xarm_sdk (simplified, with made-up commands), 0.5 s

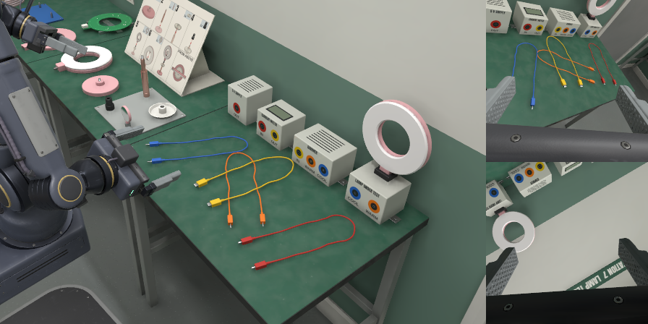R 263 -317 331, 96 14 -26, -1 90 43, 110. L 367 145 346, 59 -70 -41, -57 -71 40, 110. Base. Camera -168 -975 934, 56 54 -63, 71 -70 2
right.set_servo_cartesian([262.8, -317.3, 330.5, 121.0, 60.0, 125.6])
right.set_gripper_position(850)
left.set_servo_cartesian([366.6, 145.3, 346.0, 135.6, -55.0, 0.0])
left.set_gripper_position(850)
base.move(0.0, 0.0, 0.0)

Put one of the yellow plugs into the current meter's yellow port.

right.set_servo_cartesian([269.6, -321.2, 327.6, 121.2, 59.7, 125.9])
left.set_servo_cartesian([373.3, 141.1, 344.2, 135.9, -54.7, -0.2])
base.move(82.9, -37.6, 10.4)
